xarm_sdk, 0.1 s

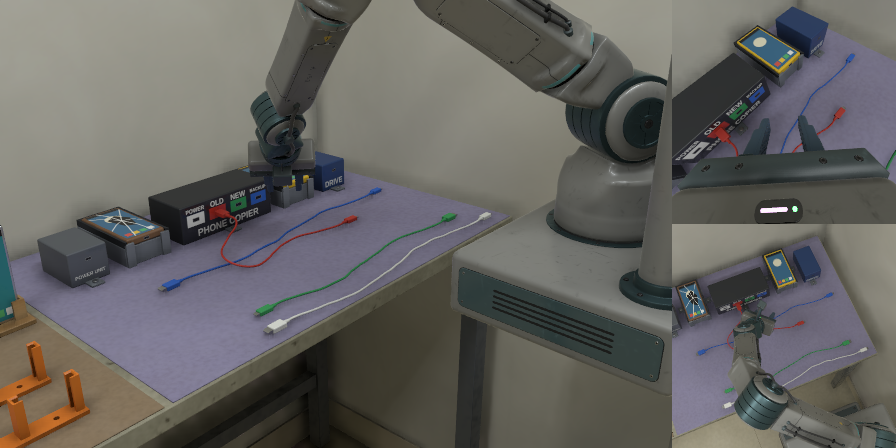R 610 122 97, 51 -46 -73, -67 -74 0, 40. Camera -340 937 537, 65 -65 -38, -71 -70 -2
arm.set_servo_cartesian([609.7, 121.6, 97.3, 179.9, -43.2, -42.1])
arm.set_gripper_position(308)

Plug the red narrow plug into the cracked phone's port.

arm.set_servo_cartesian([597.5, 98.9, 96.2, 179.9, -43.2, -52.1])
